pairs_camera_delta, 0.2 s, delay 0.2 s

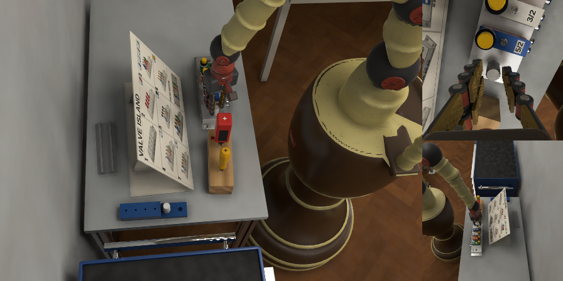R 15 -113 1406, -8 46 88, 90 -35 26, 27. Base. Camera 1280, 7 -46 -89

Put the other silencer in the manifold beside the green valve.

position x=-4 y=-6 z=-50 rotation rx=+0.7 ry=-3.3 rz=-6.8 grip=+5 | base forward=+0 left=+0 turn_left=+0.0
